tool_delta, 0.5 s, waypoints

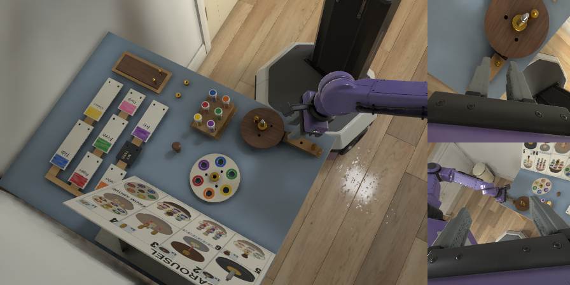R -31 554 668, 31 61 -72, -95 27 -18, 94. L 113 1067 429, -38 93 0, 1 0 100, 28. Camera 1137, -8 93 35, 100 9 0

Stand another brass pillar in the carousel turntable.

R500500500 L492500520500500500500
